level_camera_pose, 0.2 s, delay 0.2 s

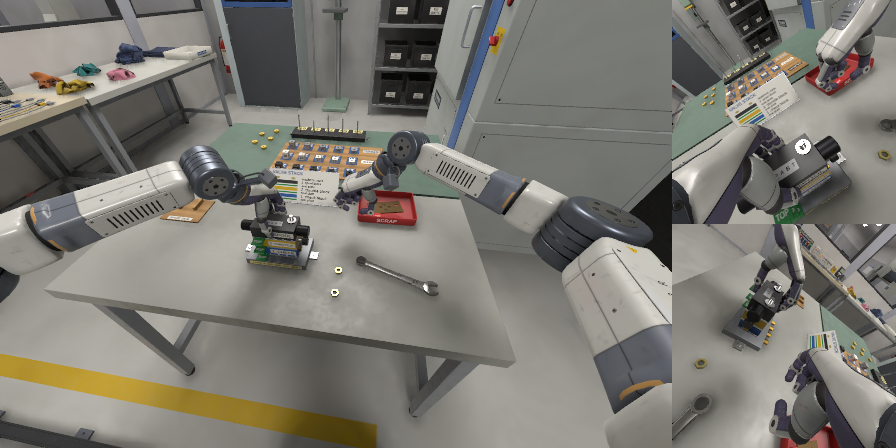R 51 438 514, 0 100 0, -95 0 31, 16, tips 17 26 106, 17 69 107, 6 44 74, -10 40 66, -21 39 60. L -150 425 454, 17 98 -11, -23 -7 -97, 51, tips 15 -15 125, 21 -81 125, 4 -81 126, -13 -79 122, -28 -78 109. Base. Head -2 43. Camera 531, 0 68 73, 100 0 0
R513610379500600500405500531016t500500500i500500500m500500500r500500500l500500500 L462606363517598489477493403051t500500500i500500500m500500500r500500500l500500500 B500500500 E500500

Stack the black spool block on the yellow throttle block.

R513609378500600500405500531016i500499500r500500499l500500499 L462606363517598489477493403061t500505500i500495500m500495500r500495500l500495500
